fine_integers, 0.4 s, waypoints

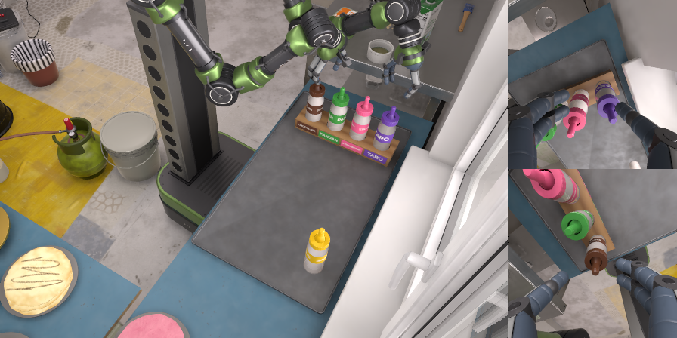R 458 81 266, -10 14 -99, -33 -94 -10, 63, tips 0 -41 145, 12 39 147, -12 39 147. L 664 167 254, -1 0 -100, 92 -40 0, 60, tips 0 39 145, 12 -38 146, -12 -38 147. Base. Camera 892 -894 1137, -36 49 -79, 81 59 -1
45822,8084,26569,-29764,4995,1875,6258,0,-4058,14536,1152,3888,14685,-1151,3932,14652,66436,16712,25391,-26277,-17175,71,6037,0,3943,14527,1152,-3821,14638,-1152,-3787,14669,0,0,0

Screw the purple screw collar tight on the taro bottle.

52161,5186,24597,-26722,7907,4703,6312,0,-4113,14530,1151,3942,14686,-1151,4006,14638,68456,11120,24616,-26500,-16852,-1,6063,0,3885,14530,1151,-3858,14642,-1152,-3825,14672,3,16,0
